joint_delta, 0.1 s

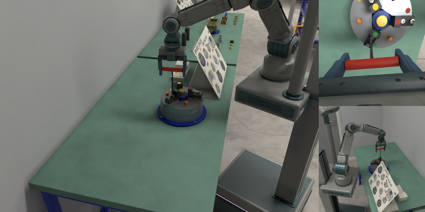R joints -89 40 -52 90 34 66 91, 370 451 1086, 0 2 -100, -88 -48 0, 95. Torso joints 595. Base. Camera -357 1366 1679, 56 -62 -55, -76 -65 -4

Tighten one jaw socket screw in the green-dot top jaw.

R532476557502457486253490 B500500500
